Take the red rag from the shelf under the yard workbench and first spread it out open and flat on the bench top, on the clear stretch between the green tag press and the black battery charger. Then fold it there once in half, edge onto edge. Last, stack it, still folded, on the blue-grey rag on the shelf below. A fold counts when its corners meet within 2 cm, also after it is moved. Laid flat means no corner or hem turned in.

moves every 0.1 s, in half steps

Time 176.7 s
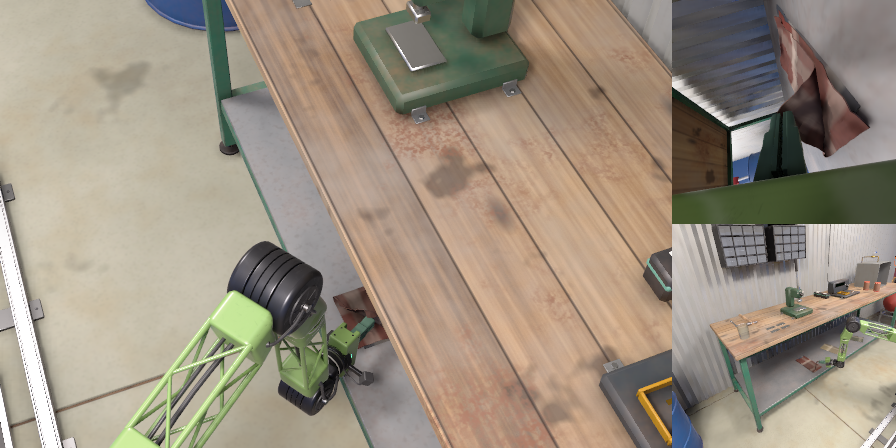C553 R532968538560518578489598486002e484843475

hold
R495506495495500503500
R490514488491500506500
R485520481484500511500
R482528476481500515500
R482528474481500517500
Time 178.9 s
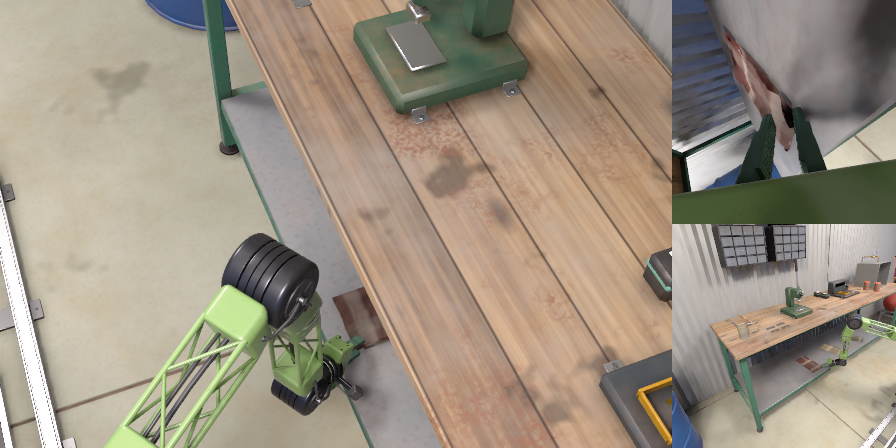C553 R524981529553550569470587460024e482834474

R502492500
R500494500
hold
R493498493
R487500481
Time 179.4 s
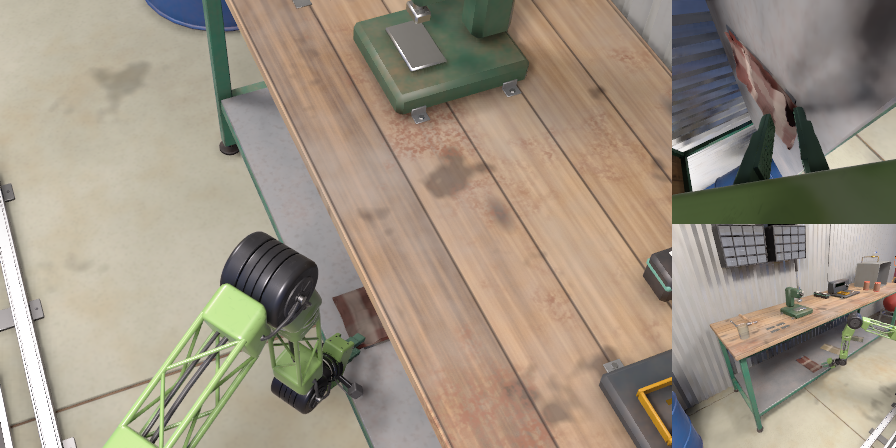C553 R524979528553550569470587460026e482833473

R480500474
R479500472
R478500474
R483500479
R490500486
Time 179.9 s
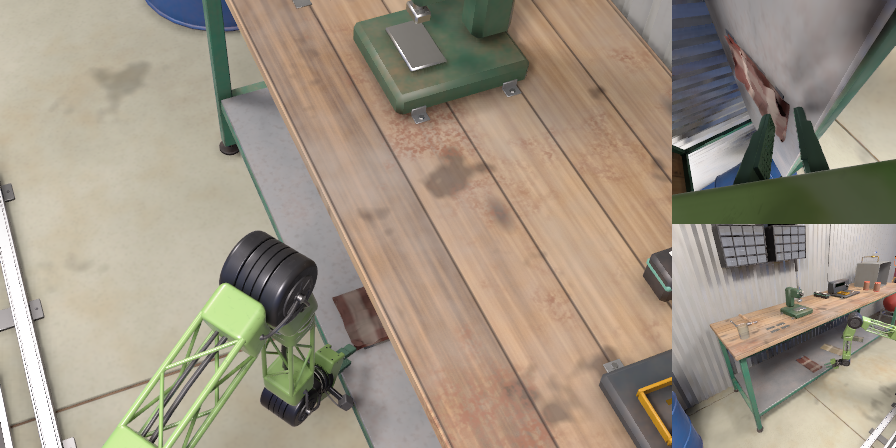C553 R519979522553550569470587460026e482832473

hold
R500500500
hold
R500500500500502502497
R500498500497506504500
R502494500497510506494
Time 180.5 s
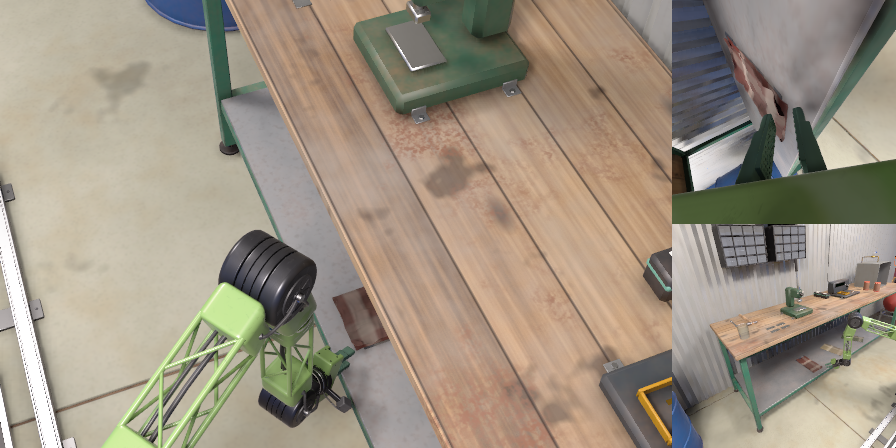C553 R518979521554551567468586460023e481831473

R504490503494518509500
R506488501490528512494
R506486501487532514500
R504484499489532514495
R504484499489532514500
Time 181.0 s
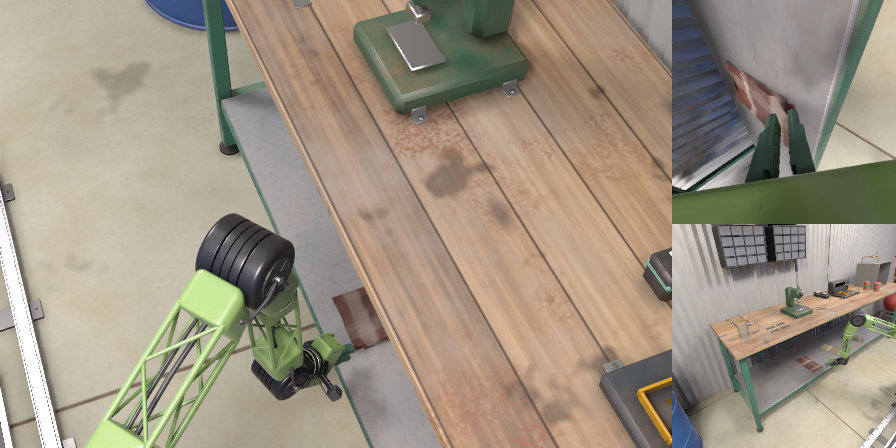C553 R520976521561562549450579464009e472822476

R502484500487532514500
R500484498487532514500
R500486498489532514500
R500488500492524511500
R500492502495516507503
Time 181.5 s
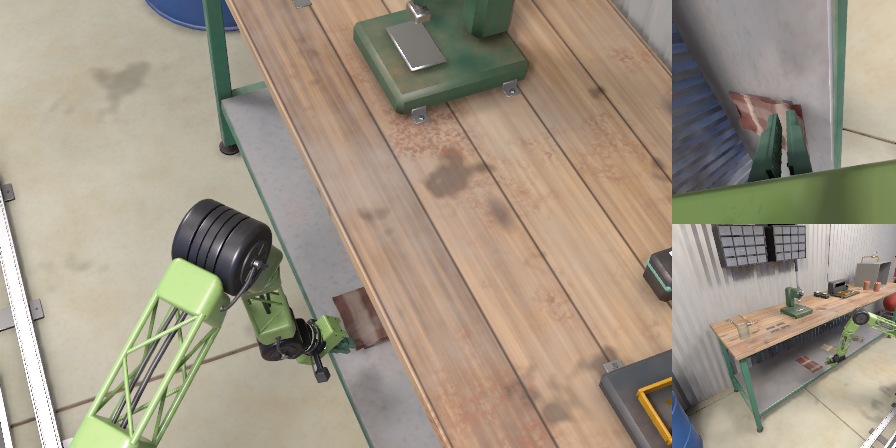C553 R520972521563572528433569472009e464814477

R500498498497508504503
R500500500500502502503
R500500498500500500495
hold
R500500500
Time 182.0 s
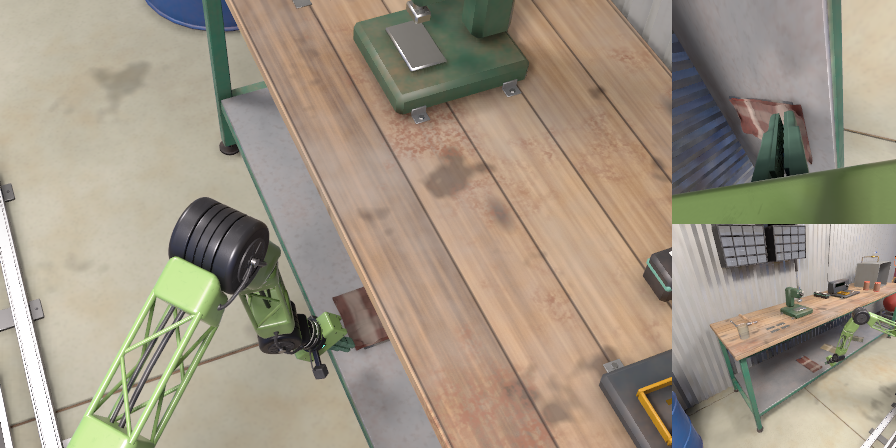C553 R520971521563574523430567474003e463814477

hold
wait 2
R494492497500500500506
R485484491500500500523
R472468485
R461456479500500500528
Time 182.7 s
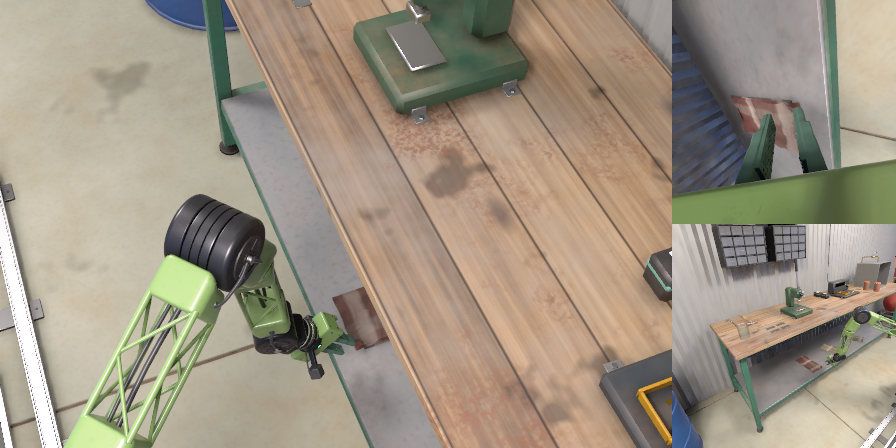C553 R517968519563574523430567474026e461810476

R452444473
R447446468500500500531
R445444464
R444448460498500502529
R443450457
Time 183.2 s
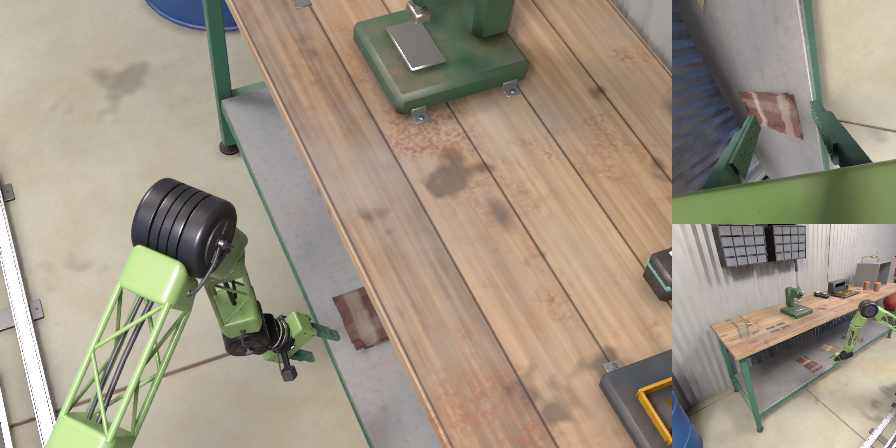C553 R505955511563574524431567474067e451794472

R441452455500502500527
R445454456
R450460459500500500513
R464472471
R479484482
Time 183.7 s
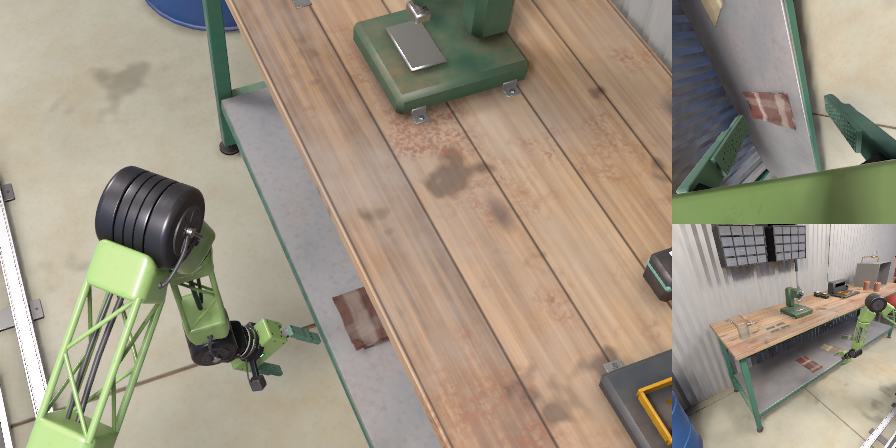C553 R490942500563574524431567475104e442782467

R489494492
hold
R500500500
hold
hold
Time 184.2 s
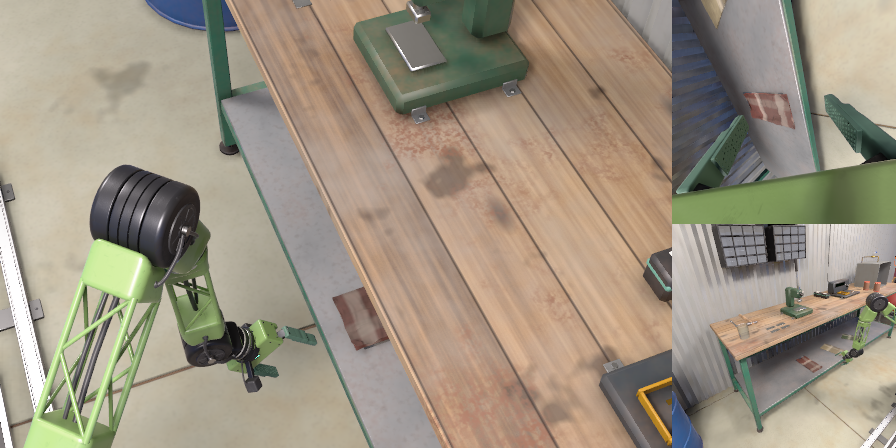C553 R488941499563574523430567474104e441780466

hold
hold
hold
hold
hold
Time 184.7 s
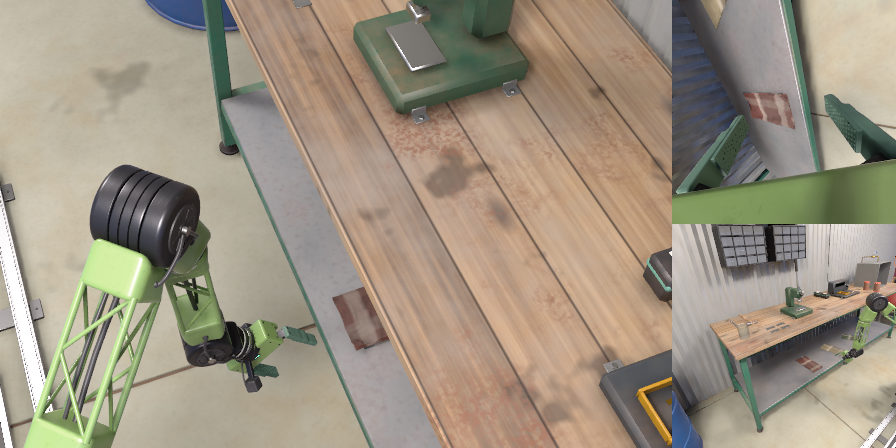C553 R488941499563574523430567474104e441780466

done
